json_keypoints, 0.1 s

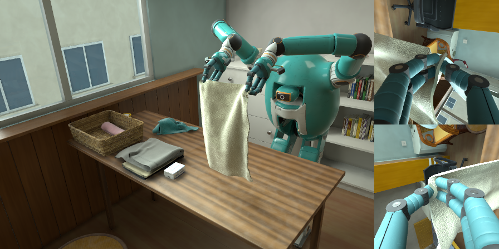R 684 -109 1222, 85 0 -52, -52 0 -85, 0, tips 0 -10 147, 12 6 147, -12 5 147. L 690 97 1217, 85 0 -53, 53 1 85, 0, tips 0 10 145, 12 -4 146, -12 -3 146. Base. Camera 1610 655 1557, -66 -63 -40, -67 74 -6
{"right": {"points": [581.6, -108.4, 1284.3, 689.1, -108.6, 1230.1, 678.6, -108.7, 1213.0], "thumb": [0.0, -9.9, 146.7], "index": [11.5, 6.3, 147.4], "middle": [-11.5, 4.8, 147.3]}, "left": {"points": [587.8, 97.0, 1280.7, 695.0, 96.9, 1225.9, 684.5, 96.7, 1208.9], "thumb": [0.0, 9.9, 144.9], "index": [11.5, -3.9, 145.6], "middle": [-11.5, -2.7, 146.0]}, "base": [0.0, 0.0, 0.000]}

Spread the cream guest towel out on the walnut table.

{"right": {"points": [581.5, -108.4, 1284.3, 689.0, -108.6, 1230.1, 678.6, -108.7, 1213.1], "thumb": [0.0, 7.1, 138.9], "index": [11.5, -7.1, 141.3], "middle": [-11.5, -8.2, 141.2]}, "left": {"points": [587.8, 96.9, 1280.9, 695.0, 96.8, 1226.1, 684.5, 96.6, 1209.1], "thumb": [0.0, -0.8, 139.9], "index": [11.5, 4.7, 142.6], "middle": [-11.5, 4.4, 142.6]}, "base": [0.0, -0.2, 0.000]}
